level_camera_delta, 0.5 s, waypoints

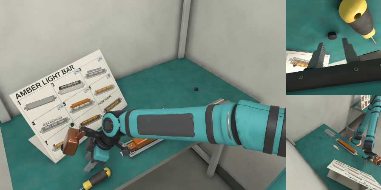R -205 698 474, -55 83 -8, 14 0 -99, 40. Camera 732, 0 63 78, 100 1 0

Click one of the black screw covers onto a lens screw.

R498515499500500500500
